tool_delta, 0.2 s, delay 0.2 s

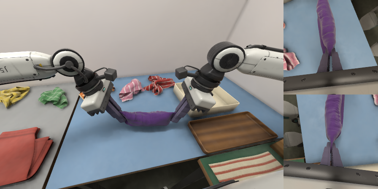R 135 349 245, -26 97 -2, 7 4 100, 4. L -80 348 246, 39 92 2, -1 2 -100, 8. Base. Head -15 42. Camera 427, 0 67 74, 100 0 0

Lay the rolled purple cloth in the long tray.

R500500500500500500499 L500500500500500500499 B500500488 E500500
